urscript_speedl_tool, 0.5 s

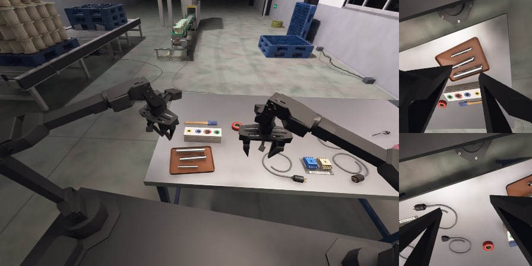R 199 436 384, 4 100 4, -99 3 12, 66. L -120 417 454, 16 98 9, -79 8 60, 37. Camera 664, 0 67 75, 100 0 0

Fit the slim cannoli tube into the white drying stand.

speedl(in_tool([0.001, -0.004, 0.001, 0.00, 0.00, 0.00]), a=5) # right
rq_move(0) # right
speedl(in_tool([-0.012, 0.013, 0.101, 0.18, -0.23, 0.60]), a=5) # left
rq_move(112) # left
